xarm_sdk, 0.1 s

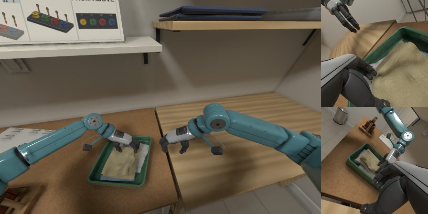R 410 -121 118, 2 5 -100, 32 94 5, 50, tips 15 14 124, 21 80 126, 4 79 125. L 506 83 29, -1 -4 -100, 19 98 -4, 62, tips 15 -8 125, 21 -86 126, 4 -86 125. Base. Head -12 38. Camera 185 -18 535, 77 -16 -62, -21 -98 0
right.set_servo_cartesian([409.9, -121.4, 117.6, 177.1, 0.1, 161.0])
right.set_gripper_position(444)
right.move_thumb(15.2, 14.3, 124.4)
right.move_index(20.9, 79.6, 125.6)
right.move_middle(4.1, 79.3, 125.1)
left.set_servo_cartesian([505.9, 82.5, 29.3, -177.6, 0.2, 169.2])
left.set_gripper_position(552)
left.move_thumb(14.9, -8.3, 124.6)
left.move_index(21.2, -85.6, 125.7)
left.move_middle(4.1, -85.7, 125.5)
base.move(0.0, 0.0, 0.0)
head.move(-12.0, 38.1)

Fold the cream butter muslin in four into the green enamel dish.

right.set_gripper_position(443)
right.move_thumb(15.3, 13.7, 124.1)
right.move_index(20.9, 79.5, 125.6)
right.move_middle(3.9, 79.8, 125.3)
left.set_servo_cartesian([505.9, 82.5, 27.6, -177.6, 0.2, 169.2])
left.set_gripper_position(554)
left.move_thumb(15.1, -7.9, 124.6)
left.move_index(21.2, -85.0, 124.9)
left.move_middle(4.1, -85.7, 125.1)
base.move(0.0, 0.2, 0.0)
head.move(-12.1, 38.1)
